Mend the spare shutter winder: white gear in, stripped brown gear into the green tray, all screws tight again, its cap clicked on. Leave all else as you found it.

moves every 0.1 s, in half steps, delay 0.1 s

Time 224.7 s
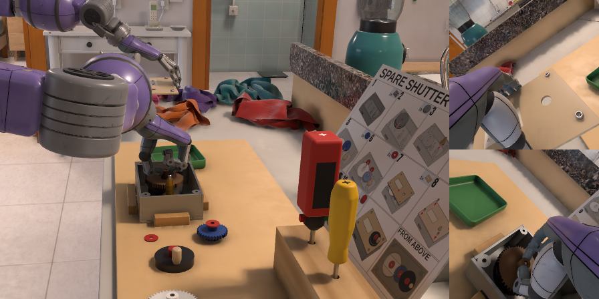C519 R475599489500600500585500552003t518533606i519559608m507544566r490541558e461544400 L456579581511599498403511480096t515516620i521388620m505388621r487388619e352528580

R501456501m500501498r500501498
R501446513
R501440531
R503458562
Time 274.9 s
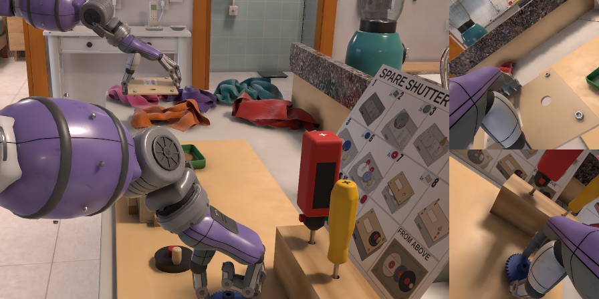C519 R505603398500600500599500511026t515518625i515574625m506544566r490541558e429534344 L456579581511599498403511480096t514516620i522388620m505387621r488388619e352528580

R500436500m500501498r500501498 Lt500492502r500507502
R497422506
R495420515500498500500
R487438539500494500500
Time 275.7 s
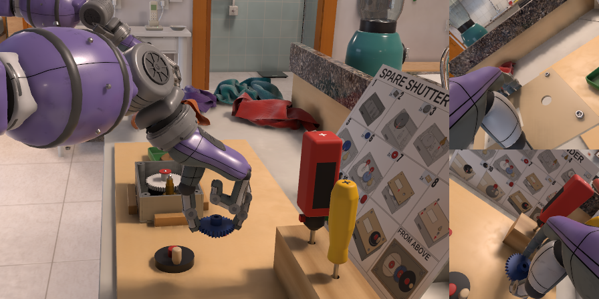C519 R499583415500600500598500518027t515518625i515574625m506545564r490542556e432528346 L456579581511599498403511480096t516516620i522388620m505388621r488389619e352528580

R464500603500486500500
R465500604501486501500
R467502603501488501500
R464502606500486500500e553486571
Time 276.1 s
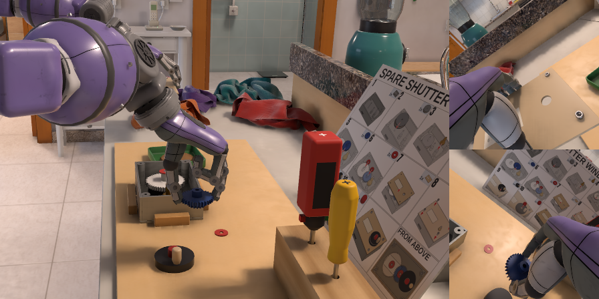C519 R491584440500600500596500529027t515518625i515574625m506545564r490542556e445526360 L456579581511599498403511480096t515516620i521388620m505387621r488388619e352528580

R464500606500486500500e550488579
R467498603500488500500e546492577
R467500603500488500500e542498586
R467502600500486500500e536496584
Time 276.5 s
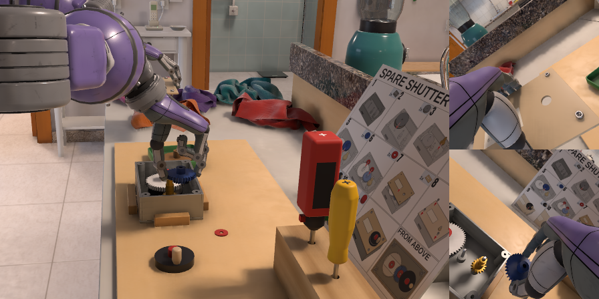C519 R484584459500600500593500536027t515518625i515574625m506545564r490542556e453524373 L456579581511599498403511480096t515516620i521388620m505387621r488388619e352528580

R465504602503486500500
R473518578500490500500
R485538543500494500500
R495540513
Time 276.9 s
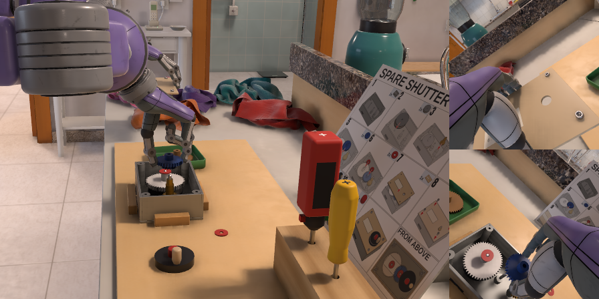C519 R478586477500600499590501544027t515518625i515574625m506545564r490542556e459524391 L456579581511599498403511480096t515516620i521388620m505387621r488388619e352528580

R499522501
hold
hold
Lt497491502m499503501r501507502
hold
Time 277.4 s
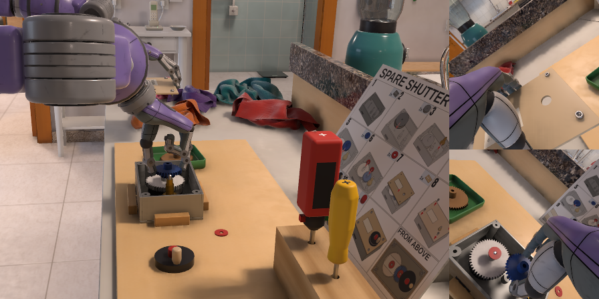C519 R477590478500600500589500545027t515518625i515574625m506545564r490542556e460528392 L456579581511599498403511480096t515516620i521388620m505388621r488388619e352528580

R501504499
R501510499503500500500
R500514497
R500514497503500500500
R500510500
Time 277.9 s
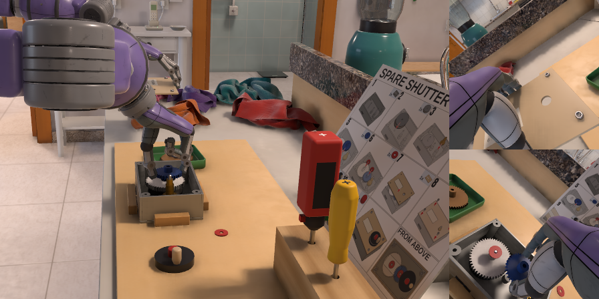C519 R478592478500600501589500545027t515518625i515574625m506545564r490542556e460529392 L456579581511599498403511480096t515516620i521388620m504388621r488388619e352528580

hold
hold
R500500500
hold
